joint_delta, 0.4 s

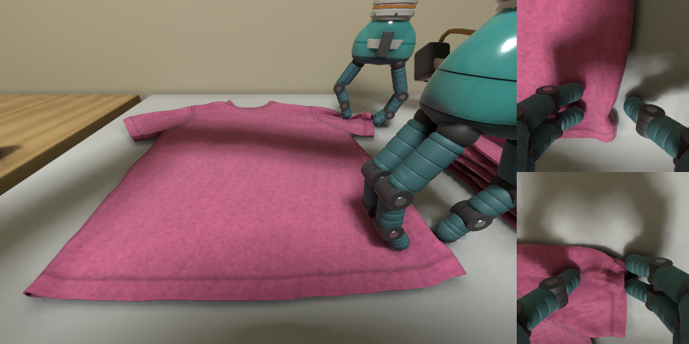R joints 121 52 -116 76 116 -61 151, 593 -200 18, -1 1 -100, -38 -93 -1, 38, tips 0 -28 146, 12 27 147, -12 27 147. L joints 105 9 -76 95 -98 93 18, 314 -139 19, -2 7 -100, 1 -100 -7, 34, tips 0 27 146, 12 -25 146, -12 -24 147. Torso joints 412. Base. Head 0 34. Camera 188 0 159, 83 0 -56, 0 -100 0

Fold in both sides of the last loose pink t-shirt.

R497492500492500495500486t500508500i500493500m500493500 L503497495494505510499487t500493500i500507500m500507500 B500500500
